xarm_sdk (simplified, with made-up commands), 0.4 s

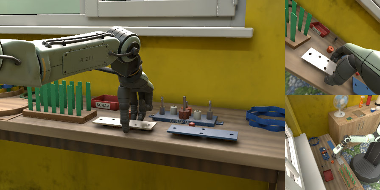R 506 -231 22, 2 3 -100, 97 -25 1, 67, tips 19 13 149, 31 99 150, 9 99 150, -13 48 79. Camera -351 -340 304, 97 9 -23, 9 -100 0
arm.set_servo_cartesian([506.2, -231.2, 22.3, 179.3, -1.7, 75.6])
arm.set_gripper_position(496)
arm.move_thumb(19.4, 12.8, 148.8)
arm.move_index(30.5, 99.2, 150.0)
arm.move_middle(8.5, 99.1, 149.9)
arm.move_ring(-13.3, 48.5, 79.3)

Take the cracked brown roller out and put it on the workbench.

arm.set_servo_cartesian([506.3, -231.3, 39.2, 179.3, -1.7, 75.6])
arm.set_gripper_position(495)
arm.move_thumb(19.4, 13.2, 148.8)
arm.move_index(30.5, 99.6, 150.0)
arm.move_middle(8.5, 99.0, 149.9)
arm.move_ring(-13.3, 48.6, 79.8)
